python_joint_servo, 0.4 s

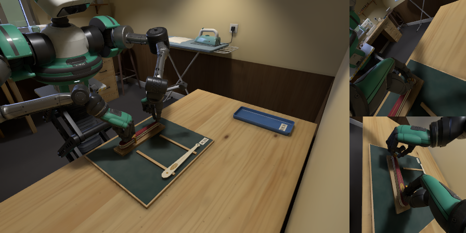R joints 67 51 -69 117 -118 59 -166, 470 -64 61, 0 0 -100, 65 76 0, 0, tips 15 42 124, 24 49 125, 6 50 125, -10 43 56, -22 42 51. L joints 101 16 -107 72 111 -111 -157, 472 108 64, 0 3 -100, 85 -53 -1, 11, tips 16 -33 124, 23 -59 125, 6 -60 125, -10 -40 66, -21 -39 59. Torso joints 218. Base. Camera 981 -398 508, -54 66 -52, 78 63 -1
right.servo_j([1.176, 0.887, -1.198, 2.050, -2.053, 1.032, -2.891])
right.gripper.move(0.000)
right.move_thumb(0.015, 0.042, 0.124)
right.move_index(0.024, 0.049, 0.125)
right.move_middle(0.006, 0.050, 0.125)
right.move_ring(-0.010, 0.043, 0.056)
right.move_little(-0.022, 0.042, 0.051)
left.servo_j([1.771, 0.284, -1.871, 1.253, 1.936, -1.931, -2.734])
left.gripper.move(0.011)
left.move_thumb(0.016, -0.033, 0.124)
left.move_index(0.023, -0.059, 0.125)
left.move_middle(0.006, -0.060, 0.125)
left.move_ring(-0.010, -0.040, 0.066)
left.move_little(-0.021, -0.039, 0.059)
torso.move(0.218)
base.move(0.000, 0.000, 0.000)

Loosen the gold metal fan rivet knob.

right.servo_j([1.172, 0.887, -1.202, 2.048, -2.056, 1.029, -2.892])
right.move_thumb(0.017, 0.052, 0.120)
right.move_index(0.022, 0.045, 0.123)
right.move_middle(0.006, 0.045, 0.123)
right.move_ring(-0.011, 0.043, 0.056)
left.servo_j([1.729, 0.398, -1.809, 1.213, 2.140, -1.780, -2.254])
left.gripper.move(0.000)
left.move_thumb(0.017, -0.050, 0.119)
left.move_index(0.023, -0.050, 0.122)
left.move_middle(0.006, -0.052, 0.122)
left.move_ring(-0.010, -0.040, 0.060)
left.move_little(-0.020, -0.040, 0.054)
